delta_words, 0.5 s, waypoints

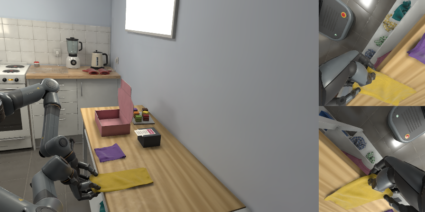R -208 671 810, 76 28 58, -27 96 -11, 0, tips 17 43 121, 24 57 124, 6 60 124, -13 57 121. L -242 669 898, 96 28 8, 28 -96 10, 0, tips 17 -43 120, 24 -57 123, 6 -57 123, -13 -56 121. Base. Camera 1478, 3 32 95, 100 -9 0

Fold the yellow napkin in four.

R down 2 tipnear 1t503522489i499484494m500492497r500496500 L left 1 down 2 tipaway 0 open 5t500509503i500495502m500508501r500509500 B500500500
